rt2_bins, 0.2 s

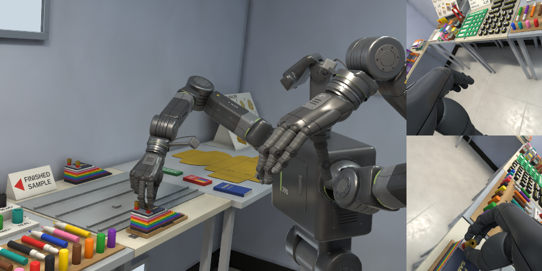R 474 -104 93, 0 0 -100, 59 81 0, 7, tips 15 35 124, 24 56 125, 6 58 125, -10 40 57, -22 41 52. L 381 494 354, 0 0 -100, -100 0 0, 96, tips 15 12 123, 21 -106 124, 4 -106 125, -13 -107 122, -28 -104 102. Base. Camera 788 1195 556, -32 -93 -19, -95 31 10

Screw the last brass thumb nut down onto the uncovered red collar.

0 128 128 128 128 128 81 255 128 128 128 128 128 128 128 128 128 128 129 127 128 128 128 128 128 128 128 128 128 0 128 128 128 128 128 128 128 128 128 128 128 128 128 128 128 128 128 128
